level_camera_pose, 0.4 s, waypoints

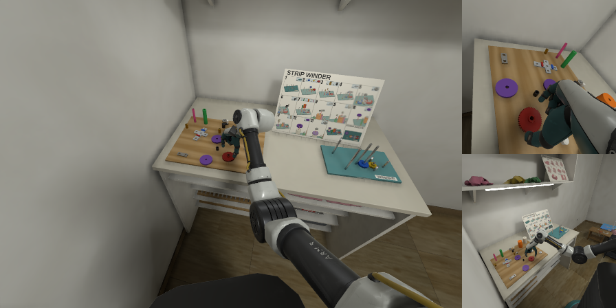R -6 543 540, -17 98 -13, -62 0 79, 41, tips 15 8 124, 15 86 125, 6 43 74, -10 40 66, -21 39 59. Base. Head -8 43. Camera 598, 0 72 69, 100 -1 0
R499636385483598487438500579041t500500500i500500500m500500500r500500500l500500500 B500500500 E500500

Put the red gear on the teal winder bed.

R498644385483598487438500579042m500500499
